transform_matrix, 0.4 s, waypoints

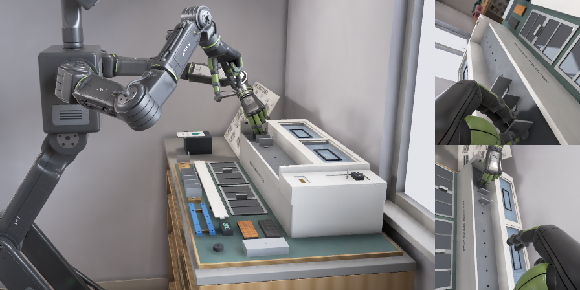R 462 -268 396, 22 -12 -97, 59 81 3, 96, tips 15 -12 123, 23 106 124, 6 106 125, -10 40 66, -22 39 59. L 657 139 161, 39 -12 -91, 9 99 -9, 0, tips 14 -41 125, 23 -55 125, 6 -54 126, -10 -42 56, -22 -41 51. Base. Camera 197 -1763 639, 15 95 -26, 99 -16 1
right matrix: -0.776 0.592 0.221 0.462 0.580 0.806 -0.122 -0.268 -0.250 0.033 -0.968 0.396; gripper: 0.096; thumb: 0.015 -0.012 0.123; index: 0.023 0.106 0.124; middle: 0.006 0.106 0.125; ring: -0.010 0.040 0.066; little: -0.022 0.039 0.059
left matrix: -0.917 0.088 0.389 0.657 0.044 0.992 -0.121 0.139 -0.397 -0.094 -0.913 0.161; gripper: 0.000; thumb: 0.014 -0.041 0.125; index: 0.023 -0.055 0.125; middle: 0.006 -0.054 0.126; ring: -0.010 -0.042 0.056; little: -0.022 -0.041 0.051
base: 0.000 0.000 0.000

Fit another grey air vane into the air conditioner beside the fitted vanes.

right matrix: -0.775 0.592 0.221 0.462 0.580 0.806 -0.122 -0.268 -0.250 0.033 -0.968 0.396; ring: -0.010 0.041 0.067; little: -0.021 0.039 0.059
left matrix: -0.917 0.089 0.389 0.657 0.044 0.992 -0.121 0.138 -0.396 -0.094 -0.913 0.161; gripper: 0.015; thumb: 0.014 -0.032 0.124; index: 0.023 -0.062 0.125; middle: 0.006 -0.061 0.125; ring: -0.010 -0.041 0.060; little: -0.022 -0.040 0.054
